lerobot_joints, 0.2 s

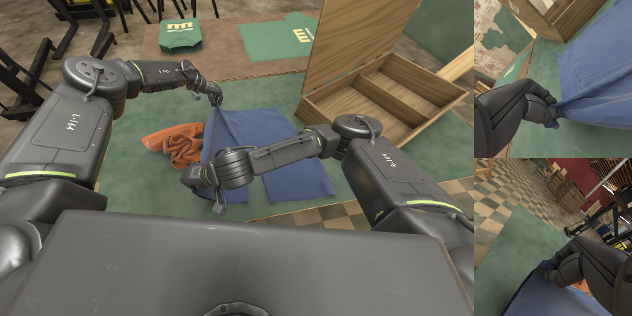R joints 68 13 -96 130 38 -61 42, 254 138 149, 2 12 -99, 16 98 12, 0, tips 12 30 104, 18 40 105, 3 37 105, -11 39 102, -23 40 92. L joints 88 22 -125 50 -30 35 120, 660 136 84, 0 -1 -100, -54 84 -1, 0, tips 13 -35 104, 18 -47 106, 5 -47 106, -11 -40 103, -23 -42 92. Torso joints 736. Base. Head 4 62. Camera 119 5 606, 46 3 -89, 7 -100 0
{"right_j1.pos": 67.6, "right_j2.pos": 13.2, "right_j3.pos": -96.0, "right_j4.pos": 130.0, "right_j5.pos": 38.3, "right_j6.pos": -61.1, "right_j7.pos": 41.8, "right_grip.pos": 0, "right_thumb_x.pos": 12.3, "right_thumb_y.pos": 29.5, "right_thumb_z.pos": 103.7, "right_index_x.pos": 18.4, "right_index_y.pos": 39.8, "right_index_z.pos": 104.8, "right_middle_x.pos": 3.2, "right_middle_y.pos": 37.3, "right_middle_z.pos": 104.6, "right_ring_x.pos": -10.6, "right_ring_y.pos": 38.6, "right_ring_z.pos": 102.3, "right_little_x.pos": -22.7, "right_little_y.pos": 40.3, "right_little_z.pos": 92.1, "left_j1.pos": 88.1, "left_j2.pos": 21.9, "left_j3.pos": -125.5, "left_j4.pos": 50.4, "left_j5.pos": -29.6, "left_j6.pos": 34.9, "left_j7.pos": 120.1, "left_grip.pos": 0, "left_thumb_x.pos": 13.0, "left_thumb_y.pos": -35.3, "left_thumb_z.pos": 104.4, "left_index_x.pos": 17.7, "left_index_y.pos": -47.4, "left_index_z.pos": 105.5, "left_middle_x.pos": 4.8, "left_middle_y.pos": -46.8, "left_middle_z.pos": 106.1, "left_ring_x.pos": -10.8, "left_ring_y.pos": -39.8, "left_ring_z.pos": 102.6, "left_little_x.pos": -23.2, "left_little_y.pos": -41.5, "left_little_z.pos": 92.2, "t1.pos": 735.5, "forward.pos": 0.0, "left.pos": 0.0, "turn_left.pos": 0.0, "pan.pos": 4.0, "tilt.pos": 62.1}

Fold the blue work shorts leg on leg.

{"right_j1.pos": 68.9, "right_j2.pos": 19.5, "right_j3.pos": -93.6, "right_j4.pos": 136.1, "right_j5.pos": 39.3, "right_j6.pos": -59.4, "right_j7.pos": 41.4, "right_grip.pos": 0, "right_thumb_x.pos": 20.2, "right_thumb_y.pos": 72.7, "right_thumb_z.pos": 73.7, "right_index_x.pos": 13.1, "right_index_y.pos": 14.3, "right_index_z.pos": 88.2, "right_middle_x.pos": 5.4, "right_middle_y.pos": 24.9, "right_middle_z.pos": 96.8, "right_ring_x.pos": -10.5, "right_ring_y.pos": 38.5, "right_ring_z.pos": 102.2, "right_little_x.pos": -22.6, "right_little_y.pos": 40.2, "right_little_z.pos": 92.1, "left_j1.pos": 89.8, "left_j2.pos": 21.9, "left_j3.pos": -126.3, "left_j4.pos": 53.0, "left_j5.pos": -29.6, "left_j6.pos": 32.4, "left_j7.pos": 123.1, "left_grip.pos": 0, "left_thumb_x.pos": 20.5, "left_thumb_y.pos": -78.6, "left_thumb_z.pos": 70.6, "left_index_x.pos": 15.9, "left_index_y.pos": -21.1, "left_index_z.pos": 90.5, "left_middle_x.pos": 4.1, "left_middle_y.pos": -30.7, "left_middle_z.pos": 97.8, "left_ring_x.pos": -10.7, "left_ring_y.pos": -39.5, "left_ring_z.pos": 102.5, "left_little_x.pos": -23.3, "left_little_y.pos": -41.5, "left_little_z.pos": 92.2, "t1.pos": 735.6, "forward.pos": 0.0, "left.pos": -0.3, "turn_left.pos": 0.0, "pan.pos": 3.9, "tilt.pos": 62.0}
